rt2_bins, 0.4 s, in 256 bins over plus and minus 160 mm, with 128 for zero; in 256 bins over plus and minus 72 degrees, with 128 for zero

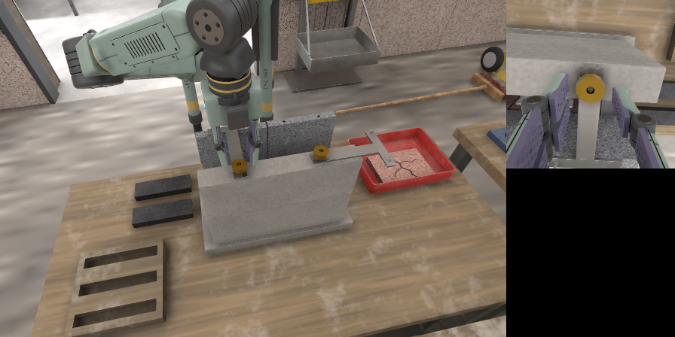R 646 116 309, 0 0 -100, 32 -95 0, 41. Base. Camera 1032 191 711, -66 -8 -75, -8 100 -4

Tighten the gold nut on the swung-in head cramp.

0 128 128 128 128 128 166 169 128 128 128
